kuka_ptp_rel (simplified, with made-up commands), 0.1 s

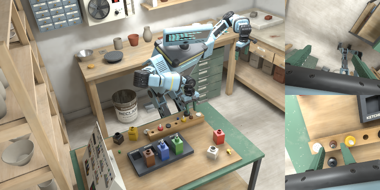R joints -22 127 52 129 95 -72 85, 428 -255 137, 16 -6 -98, -27 -96 1, 42. L joints 20 117 30 121 123 -92 40, 368 364 277, 0 0 -100, 0 -100 0, 110. Torso joints 390. Base. Camera 1330 -1248 1238, -67 46 -58, 62 78 -10

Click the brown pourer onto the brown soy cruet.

R: PTP_REL {A1 -0.08, A2 0.20, A3 0.03, A4 -0.13, A5 0.03, A6 0.07, A7 0.04}
L: PTP_REL {A1 -0.05, A2 -0.01, A3 -0.02, A4 -0.06, A5 -0.03, A6 0.01, A7 -0.06}
